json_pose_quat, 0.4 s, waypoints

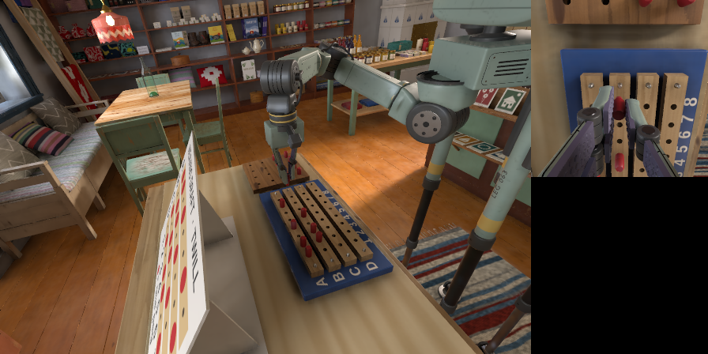R 621 91 110, 0 -1 -100, -94 -33 0, 10. Base. Camera 604 661 472, 11 -83 -54, -99 -6 -11
{"arm": {"position": [0.621, 0.091, 0.110], "rotation": [0.002, 0.815, -0.579, 0.002], "gripper": 0.010}, "base": [0.000, 0.000, 0.000]}

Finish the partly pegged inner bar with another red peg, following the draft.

{"arm": {"position": [0.613, 0.110, 0.093], "rotation": [0.000, 0.815, -0.579, 0.000], "gripper": 0.000}}
